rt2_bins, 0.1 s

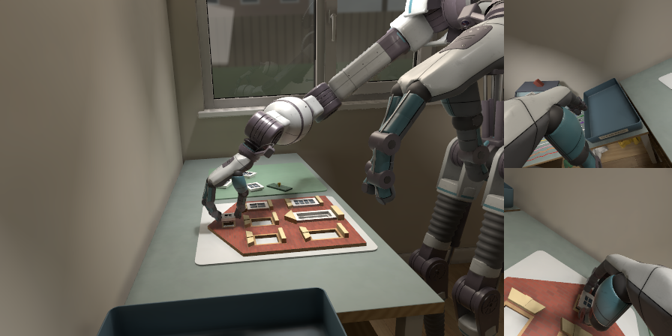R 790 -90 49, -1 0 -100, 98 -22 -1, 33, tips 21 31 153, 30 84 154, 5 84 155. L 674 483 299, 2 0 -100, -100 0 -2, 119, tips 21 13 152, 30 -130 154, 6 -130 154. Base. Camera 977 781 418, -28 -92 -26, -95 30 -5

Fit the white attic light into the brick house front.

0 128 128 128 128 128 128 215 128 128 128 128 128 128 128 128 128 128 128 128 128 128 128 0 128 128 128 128 128 128 128 128 128 128 128 128
